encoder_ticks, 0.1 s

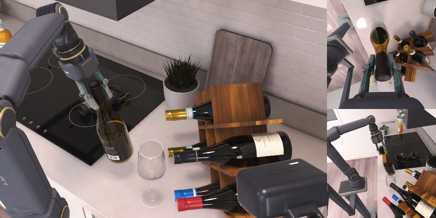R joints -24 -14 -1 105 -18 85 -50, 379 41 343, 18 -25 -95, 94 -24 24, 32. Camera -125 -418 863, 67 37 -64, 48 -88 0
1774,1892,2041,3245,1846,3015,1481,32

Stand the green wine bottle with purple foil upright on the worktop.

1783,1937,2004,3269,1875,2983,1417,0
